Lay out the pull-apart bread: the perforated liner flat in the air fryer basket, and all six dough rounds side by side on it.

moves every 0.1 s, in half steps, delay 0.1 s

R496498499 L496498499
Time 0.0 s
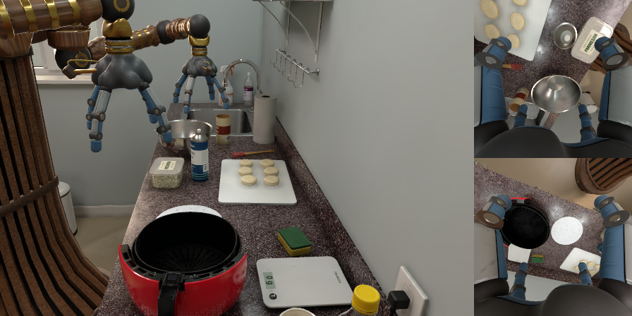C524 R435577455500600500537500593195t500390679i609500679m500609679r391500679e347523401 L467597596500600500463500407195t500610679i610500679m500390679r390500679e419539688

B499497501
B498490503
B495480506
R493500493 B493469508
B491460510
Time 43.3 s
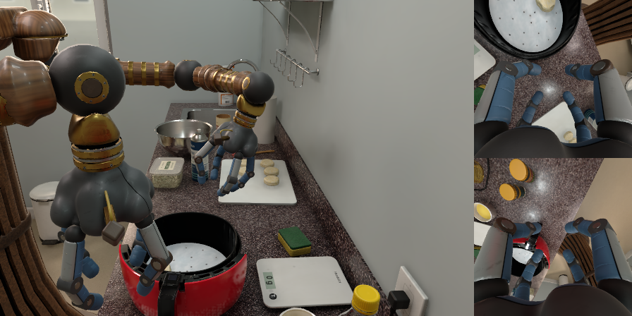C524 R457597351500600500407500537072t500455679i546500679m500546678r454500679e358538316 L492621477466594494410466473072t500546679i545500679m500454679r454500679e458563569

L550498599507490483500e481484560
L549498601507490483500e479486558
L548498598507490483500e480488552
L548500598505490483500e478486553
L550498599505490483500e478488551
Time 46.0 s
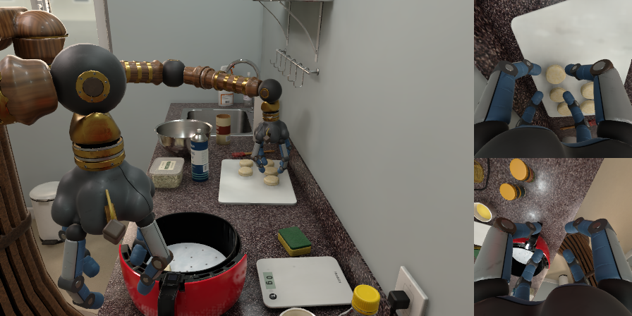C524 R457597351500600500407500537072t500455679i546500679m500546678r454500679e358537316 L536646557508600500415507447072t500546679i545500679m500454679r454500679e438570607

L500522510e507504491
L503544521502500502500e508520485
L503556521501500508500e514530474
L502560512499502510500e521528467
L501550504499500508500e521526467
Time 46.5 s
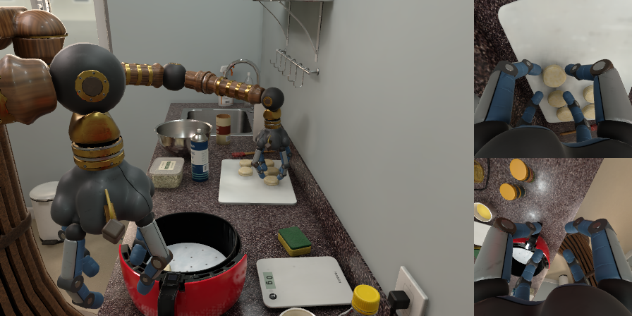C524 R457597351500600500407500537072t500455679i546500679m500546678r454500679e358537316 L537657561503600500415503448072t500546679i545500679m500454679r454500679e440575604

L500530502501500506500
L496514499
hold
hold
Lt500498500i498500500m500503500r502500500
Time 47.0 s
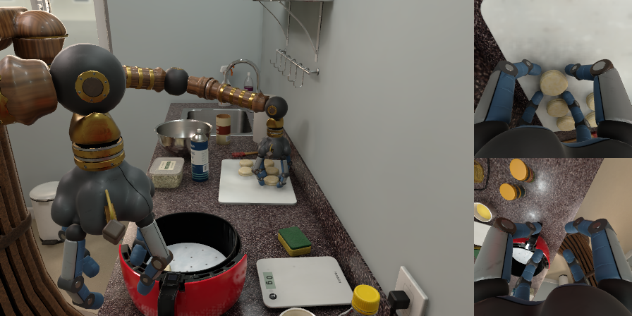C524 R457597351500600500407500537072t500455679i546500679m500546678r454500679e358537316 L537662561500600500415500448072t500546679i545500679m500454679r454500679e441577601

Lt500492500i492500500m500508500r508500500
Lt500489500i489500500m500512500r511500500
Lt500489500i489500500m500512500r512500500
Lt500499500i499500500m500502500r501500500
Lt500499499i498500499m500503499r502500499
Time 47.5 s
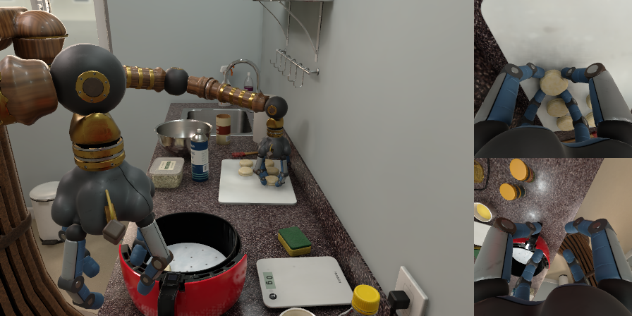C524 R457597351500600500407500537072t500455679i546500679m500546678r454500679e358537316 L537662561500600500415500448052t500536679i536500679m500464679r464500679e441577601

Lt500498499i498500499m500503499r502500499
L498502502t500497500
L498504502
hold
L498502500
L498494500
L498484500500500498500
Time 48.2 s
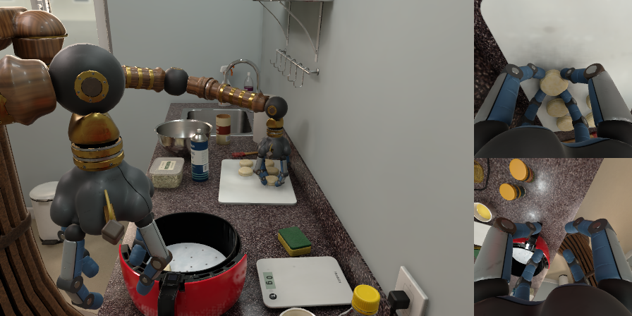C524 R457597351500600500407500537072t500455679i546500679m500546678r454500679e358537316 L537662561500600500415500447048t500534679i535500678m500466679r465500678e441577601

L496466501499500492500
L494452499500500490500
L493442495499500492500e496470514
L491438491501500494500
L492442489501500496500
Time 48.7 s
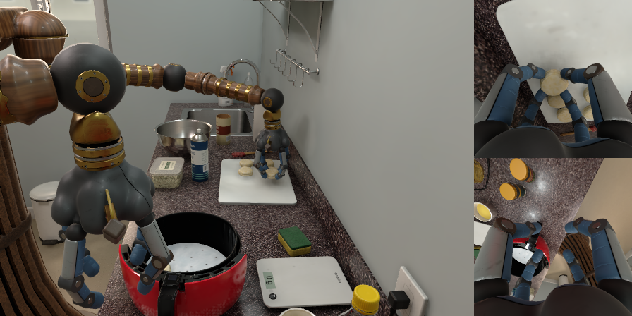C524 R457597351500600500407500537072t500455679i546500679m500546678r454500679e358537316 L537651560507600500415506447048t500534679i535500678m500466679r465500678e438571607

L494454489
L495472493
L496490497500500500500
hold
hold
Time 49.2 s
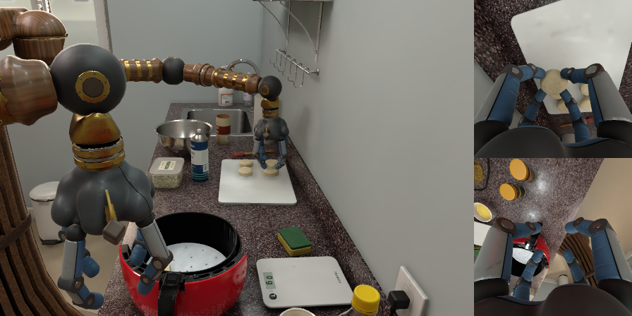C524 R457597351500600500407500537072t500455679i546500679m500546678r454500679e358538316 L536643558508600501415507447048t500534679i535500678m500467679r465500678e438568608

L489474482
L478450460498498502500
L469434441495494503500e510470489
L462432428491492505500e512472486
L458436419489490504500e512480486
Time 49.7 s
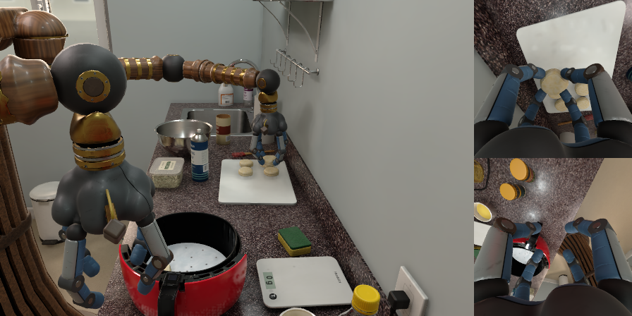C524 R457597351500600500407500537072t500455679i546500679m500546678r454500679e358537316 L531633548507600499417505445048t500534679i534500678m500467679r465500678e439563607

L456448414489488506500e517488478
L453460410489488508500e518498476
L452468404487488508500e518502474
L450484403486486510500e521512471
L450490403486486510500e521514469
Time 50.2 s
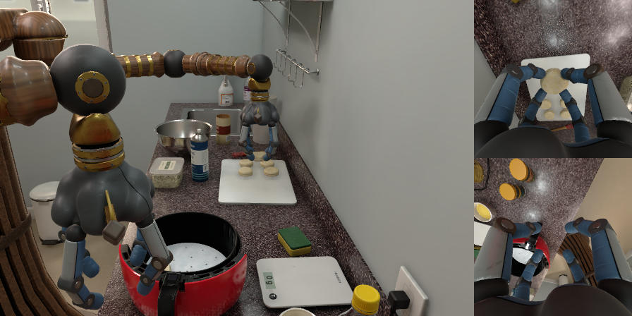C524 R457597351500600500407500537072t500455679i546500679m500546678r454500679e359537316 L519621523502599488424494436048t500534679i534500678m500467679r465500678e442561603

L450498401486486510500e521522467
L450496401486486510500e522520465
L448500403486486512500e519524467
L450500403484484512500e520526465
L450498403484484512500e520528461
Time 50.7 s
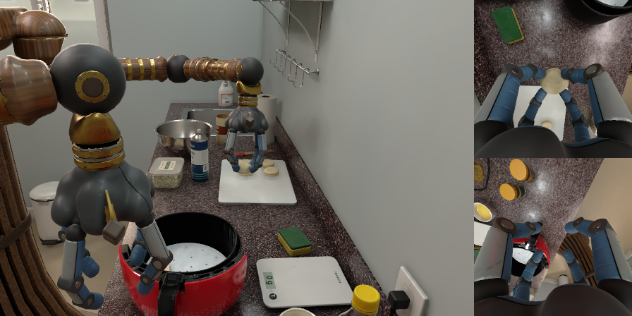C524 R457597351500600500407500537072t500455679i546500679m500546678r454500679e358538316 L505621496495597477435479427048t500534679i534500678m500467679r465500678e447566595

L450498405486486512500i499500500e521528457
L450500403486486512500e521526455
L450500403486486512500e519526456
L450498403488488512500e520526450
L450498405488488512500e520524446
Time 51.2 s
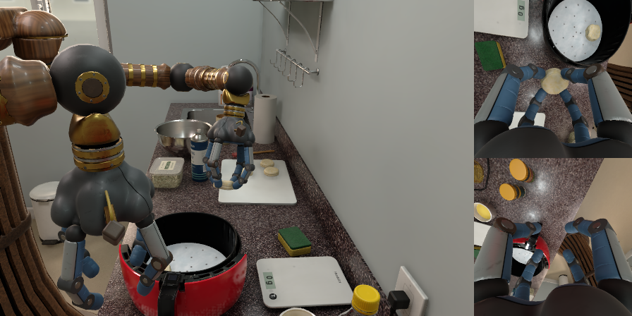C524 R457597351500600500407500537072t500455679i546500679m500546678r454500679e358537316 L492621468488593464449463422048t500534679i534500678m500467679r465500678e452572584

L448500403488488512500i499500500e518524446
L450500405488488512500e516526446
L450504405490490511500e515528444
L452512406490490511500e513528441
L453530410490490511500e508536445
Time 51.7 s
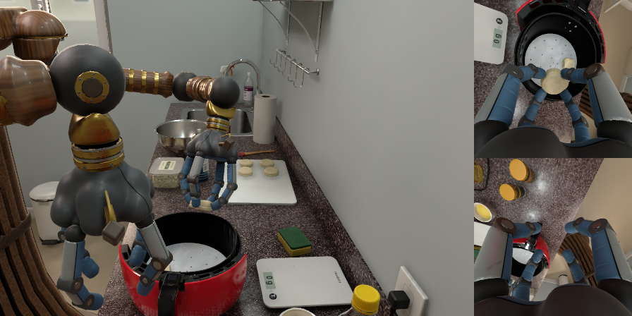C524 R457597351500600500407500537072t500455679i546500679m500546678r454500679e358537316 L478622441482587455462451421048t500534679i534500679m500467679r465500678e456578569

L458548419493492509500e504544448
L466570432e499550451
L472584445496498499500e497550455
L480592461r501500500e493548467
L487590476
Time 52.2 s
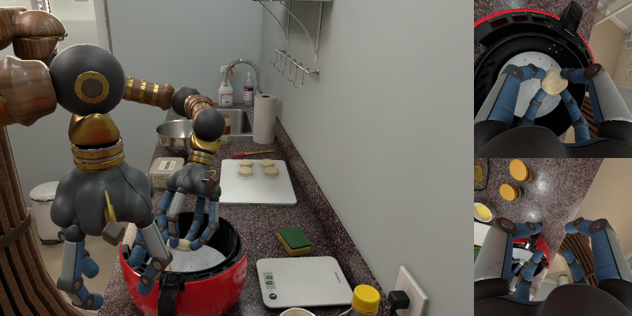C524 R457597351500600500407500537072t500455679i546500679m500546678r454500679e359537316 L468639421479584450469446422048t500534679i534500679m500467679r465500678e456590556

L492572487
L493550495
L498524500t500502500i501500500m500499500r499500500
Lt500506500i506500500m500494500r495500500
Lt500508500i508500500m500491500r492500500
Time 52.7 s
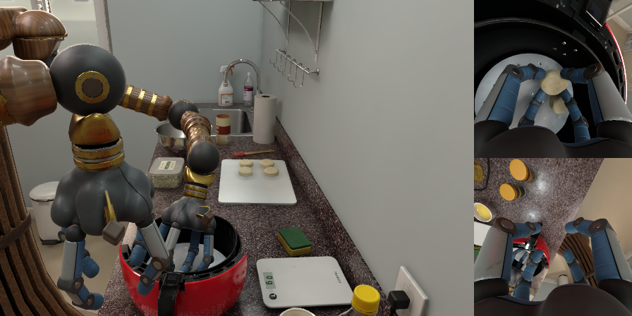C524 R457597351500600500407500537072t500455679i546500679m500546678r454500679e359537316 L467654417480584449469446422049t500535679i534500679m500466679r465500679e454597554

Lt500507500i507500500m500492500
hold
Li502500500
hold
L498498502
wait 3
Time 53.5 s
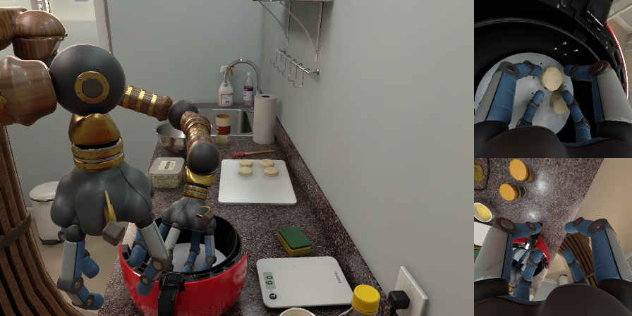C524 R457597351500600500407500537072t500455679i546500679m500546678r454500679e359537316 L467654417480584449469446422066t500543679i542500679m500457679r458500679e454597554

hold
hold
L499498506
hold
L497498504
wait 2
L502478512
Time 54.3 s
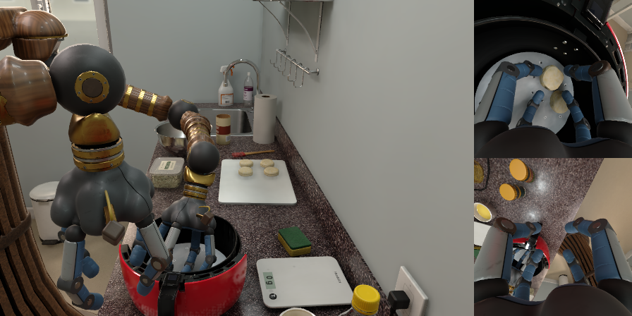C524 R457597351500600500407500537072t500455679i546500679m500546678r454500679e359537316 L467654418480584449469446422066t500543679i542500679m500457679r458500679e454597554

L505456521e506476513
L508430526e512458514
L506412525
L508402528
L509404536502502500500e509452518
